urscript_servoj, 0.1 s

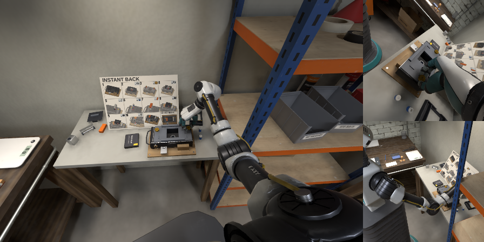R joints 38 22 70 56 -103 -75, 527 -305 940, 0 -1 -100, 21 98 -1, 13, tips 14 33 124, 24 61 125, 6 61 125, -10 40 61, -21 40 55. Torso joints 433. Base. Head -26 46. Camera 66 -40 1537, 63 -30 -72, -44 -90 0
servoj([0.6604, 0.3852, 1.2275, 0.9715, -1.7931, -1.3076])
rq_move(220)
set_thumb([0.014, 0.033, 0.124])
set_index([0.024, 0.061, 0.125])
set_middle([0.006, 0.061, 0.125])
set_ring([-0.010, 0.040, 0.061])
set_little([-0.021, 0.040, 0.055])
set_torso([0.433])
set_base([0.000, 0.000, 0.0000])
set_head([-0.4504, 0.7980])

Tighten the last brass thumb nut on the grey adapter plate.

servoj([0.4675, 0.4159, 1.5137, 0.8907, -1.5537, -0.8095])
rq_move(254)
set_thumb([0.016, 0.050, 0.118])
set_index([0.022, 0.053, 0.123])
set_middle([0.006, 0.054, 0.122])
set_ring([-0.010, 0.040, 0.059])
set_little([-0.021, 0.040, 0.053])
set_base([0.000, 0.000, 0.0003])
